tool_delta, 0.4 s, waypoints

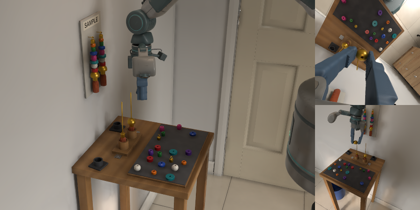R -45 587 1218, 1 99 -12, 8 -12 -99, 29. Base. Camera 1609, 0 45 89, 100 -1 0

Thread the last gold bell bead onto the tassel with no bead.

R441505472500497521496 B500500500
